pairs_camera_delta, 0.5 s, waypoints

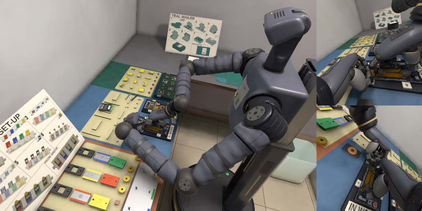R -19 122 1062, -10 76 64, -96 -24 13, 28, tips 16 18 108, 16 78 108, 6 44 67, -9 40 60, -21 40 54. L -86 103 1072, 30 47 83, 19 83 -53, 0, tips 19 -41 104, 19 -53 107, 7 -44 67, -10 -41 60, -22 -40 55. Base. Camera 790, 10 -76 -65

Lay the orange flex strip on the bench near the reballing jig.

R: position x=+0 y=-4 z=-3 rotation rx=+0.4 ry=-0.8 rz=+0.9 grip=-15 thumb thumb_x=+2 thumb_y=+24 thumb_z=-9 index index_x=+4 index_y=-24 index_z=-10 middle middle_x=+0 middle_y=+0 middle_z=-4 ring ring_x=-1 ring_y=+1 ring_z=-3 little little_x=+0 little_y=+1 little_z=-2 | L: position x=+1 y=+5 z=+5 rotation rx=+0.3 ry=+0.1 rz=-0.1 thumb thumb_x=-1 thumb_y=+1 thumb_z=+1 index index_x=+1 index_y=+2 index_z=+0 middle middle_x=+0 middle_y=+0 middle_z=+0 ring ring_x=+0 ring_y=+0 ring_z=-1 little little_x=+0 little_y=+0 little_z=+0 | base forward=+0 left=+0 turn_left=+0.0
